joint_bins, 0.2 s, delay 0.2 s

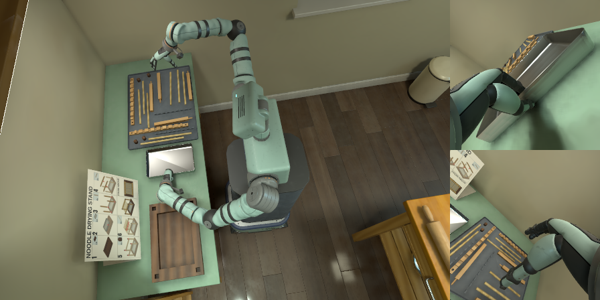R joints 61 113 -29 108 131 -89 50, 409 -418 1269, 0 0 -100, 100 0 0, 81, tips 13 -10 103, 18 89 104, 3 90 105. L joints 46 13 -41 59 106 -62 -53, 492 -52 816, 1 -33 -95, -5 94 -33, 0, tips 13 -35 104, 18 -44 105, 4 -45 105. Torso joints 295. Base. Camera 154 515 2300, 2 -42 -91, -99 10 -6

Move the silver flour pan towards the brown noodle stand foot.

128 128 128 128 128 128 128 255 128 128 128 128 128 128 128 128 128 126 128 132 128 133 127 123 0 128 128 128 128 128 128 128 128 128 128 128 128 128
